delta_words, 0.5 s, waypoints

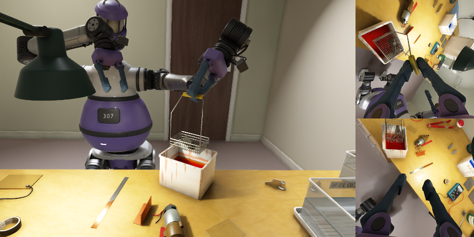R -189 110 640, 34 80 -49, -73 -10 -68, 40. L 50 107 551, -54 77 -35, -39 -60 -70, 10. Camera 386, 1 31 95, 100 -4 0

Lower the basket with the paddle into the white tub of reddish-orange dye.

R right 0 L left 1 down 58 tipaway 0 close 10
